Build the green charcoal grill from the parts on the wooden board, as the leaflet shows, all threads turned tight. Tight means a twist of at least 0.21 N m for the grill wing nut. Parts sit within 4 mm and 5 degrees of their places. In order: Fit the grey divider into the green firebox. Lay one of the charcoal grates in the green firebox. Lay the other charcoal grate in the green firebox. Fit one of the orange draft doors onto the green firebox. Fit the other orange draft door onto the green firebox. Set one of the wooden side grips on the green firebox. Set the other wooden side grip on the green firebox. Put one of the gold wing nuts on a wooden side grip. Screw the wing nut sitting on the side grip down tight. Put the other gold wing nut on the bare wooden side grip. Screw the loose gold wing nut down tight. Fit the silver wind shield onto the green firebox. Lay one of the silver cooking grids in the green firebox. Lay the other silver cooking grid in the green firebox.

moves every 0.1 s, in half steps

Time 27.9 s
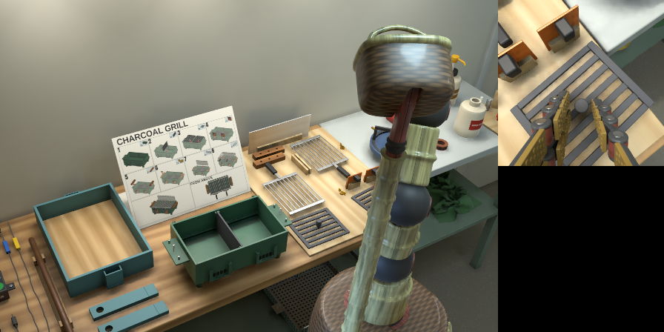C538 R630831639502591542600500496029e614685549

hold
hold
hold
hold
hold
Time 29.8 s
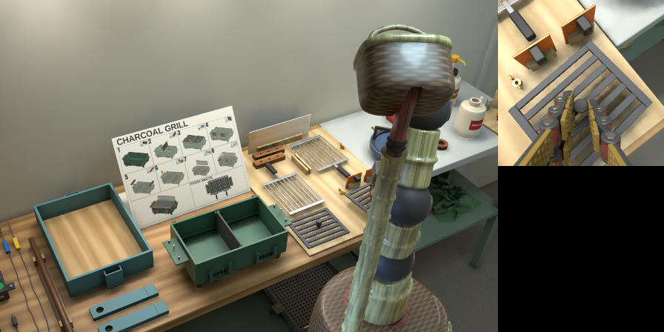C538 R622822632502591542600500497017e611680540

R410440419500496500500
R407440417498496500500
R405440417498494500500
R401442414498492502500
R399444414498490502500
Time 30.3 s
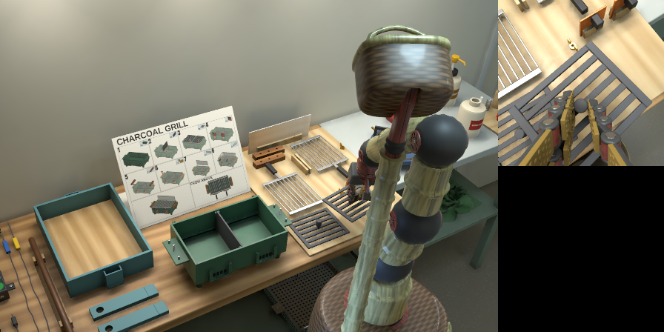C538 R599809611501591541600498501017e611679507

R396448420498486502500
R394454424496482502500
R390462428494478502500
R386464432494474502500
R380468433492466502500
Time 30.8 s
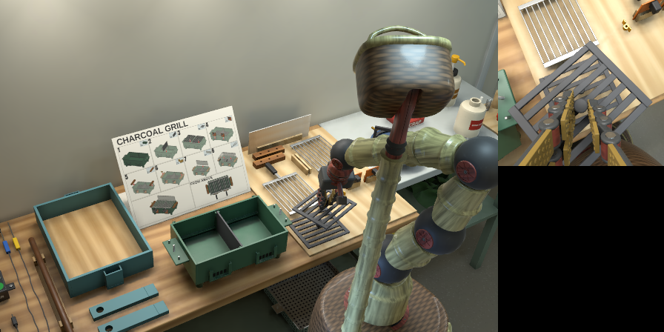C538 R572799593496592538598497518017e631683496

R375472435492462502500
R373480439492456502500
R371484445492452502500
R369490449492448502500
R366492452494444504500
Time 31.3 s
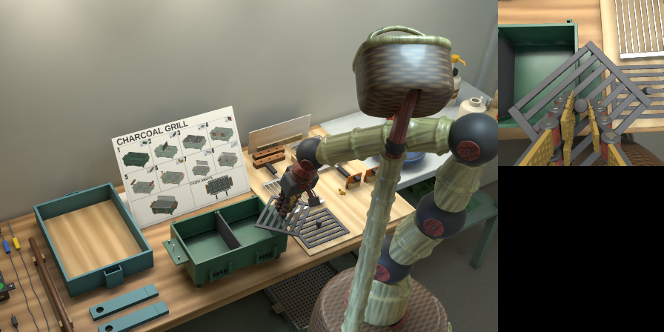C538 R541797579484595528584498554017e631680513

R364496456498440506500
R366498458500438508500
R366500460501438510500
R368500463501438510500
R378500465503444510500
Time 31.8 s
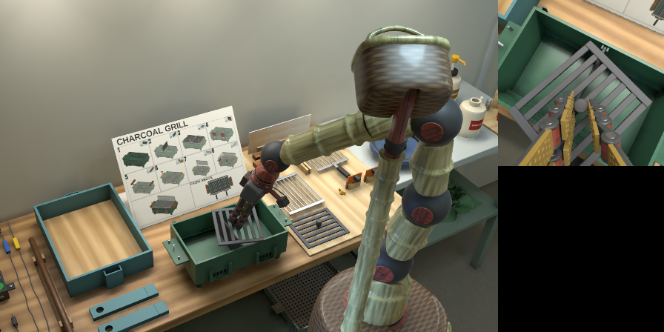C538 R507798569468594515545501589017e613677525

R392502470505450510500
R415504475505458510500
R437502480503468510500
R461500488502480508500
R478498495502490506500
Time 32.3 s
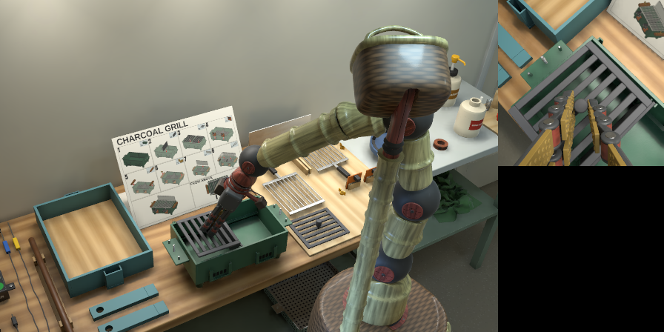C538 R490801564459591508519500598017e599678530

R492496498
hold
hold
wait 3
R504494502
R506494502
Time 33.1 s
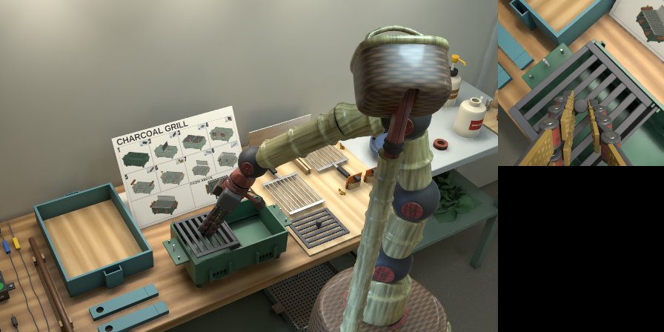C538 R489801564458591508518500598017e598678530

hold
hold
hold
R502502502504500500500
R502512506506500498500
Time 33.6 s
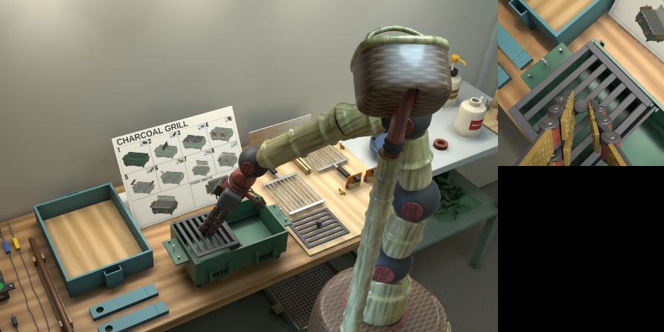C538 R489801564458591508518499598017e598678530

R502528506504502498500
R502538504
R504548502
R506548500
R506544500
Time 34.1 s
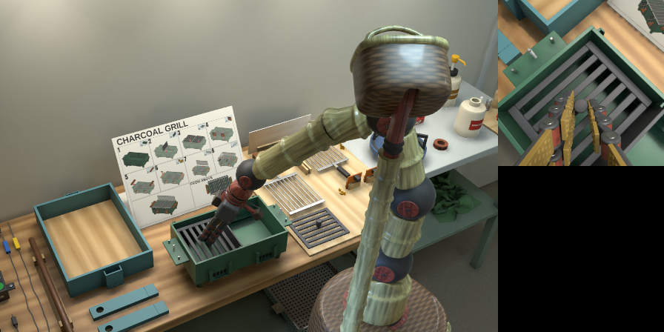C538 R489813565460591510519497598017e590680533

R504534500502500500500
R502522500
R502516498500500500515
hold
hold
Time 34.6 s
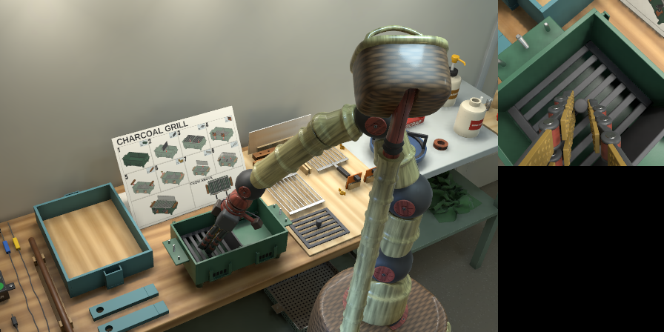C538 R489819565460591511519497598017e585681535

hold
hold
R504498500
hold
hold
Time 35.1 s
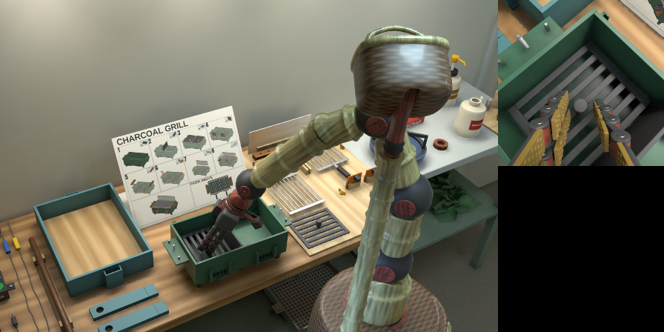C538 R489819565460591511519497598032e586681535

hold
hold
R504482500
R504460500
R514428505498506498500
R532412510496516498503
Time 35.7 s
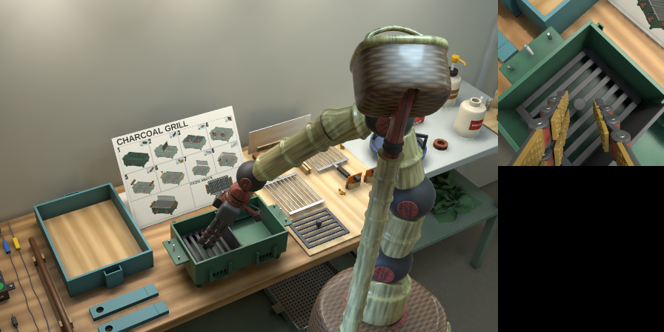C538 R490810566461591511522498598032e591680533

R567416524492538496500
R600436538488556495505
R621464549484570499500
R629486551484576503508
R633500552486578507500
